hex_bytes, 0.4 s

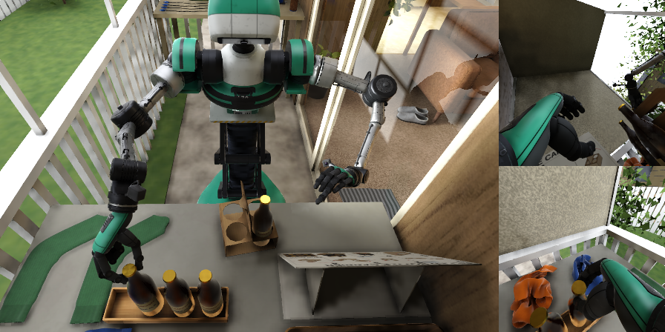R -245 621 240, 39 82 -43, -75 1 -67, 21, tips 14 29 123, 23 65 125, 6 66 124, -10 42 56, -22 41 51. L 218 647 480, -68 16 -71, 20 98 3, 57, tips 15 -10 124, 21 -83 126, 4 -83 125, -13 -83 122, -28 -85 109. Base. Camera 865, 2 74 67, 100 -3 0

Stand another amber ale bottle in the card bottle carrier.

80853E4BF8A77E7731EE9800800800800800800800800800800800800800800800800800800800800800668800800800800800800800800800800800800800800800800800800
